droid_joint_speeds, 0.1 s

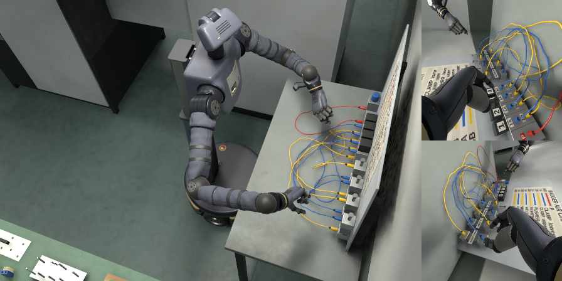R joints 21 65 4 87 103 -77 -103, 547 -464 234, 67 -2 -74, 3 100 0, 14, tips 15 26 124, 15 68 125, 6 43 74, -10 40 66, -21 39 59. L joints 42 25 -43 115 43 -66 -50, 559 14 191, 74 -4 -68, 5 100 0, 14, tips 15 -26 124, 15 -68 125, 6 -44 74, -10 -40 66, -21 -39 59. Torso joints 744. Base. Camera 582 -1163 1689, -27 50 -82, 94 34 -11

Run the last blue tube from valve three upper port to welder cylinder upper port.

[-0.28, 0.06, 0.26, 0.09, 0.08, 0.00, -0.02, 0.85, 0.000, 0.000, 0.000, 0.000, 0.000, 0.000, 0.000, 0.000, 0.000, 0.000, 0.000, 0.000, 0.000, 0.000, 0.000, -0.13, -0.03, 0.16, 0.16, -0.03, -0.16, -0.03, 0.85, 0.000, 0.000, 0.000, 0.000, 0.000, 0.000, 0.000, 0.000, 0.000, 0.000, 0.000, 0.000, 0.000, 0.000, 0.000, 0.010, 0.000, 0.000, 0.00]
